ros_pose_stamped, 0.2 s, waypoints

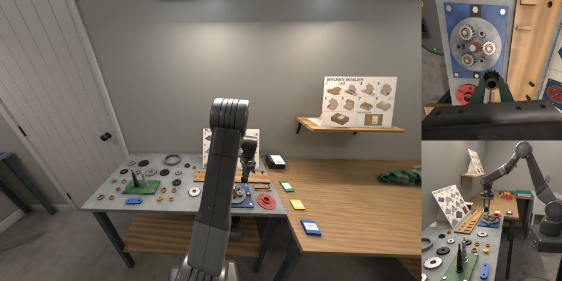R 527 -267 964, 0 0 -100, 100 2 0, 27. Base. Camera -77 -10 1552, 87 -8 -49, -9 -100 0
pose: {position: {x: 0.5268, y: -0.2674, z: 0.9643}, orientation: {x: 0.702, y: 0.712, z: 0.001, w: 0.002}}
gripper: {position: 0.0271}
base: {forward: 0.0000, left: 0.0000, turn_left: 0.000}

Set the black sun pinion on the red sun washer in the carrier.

pose: {position: {x: 0.5018, y: -0.2215, z: 0.9727}, orientation: {x: 0.697, y: 0.717, z: 0.002, w: -0.001}}
gripper: {position: 0.0186}
base: {forward: 0.0000, left: 0.0002, turn_left: 0.000}
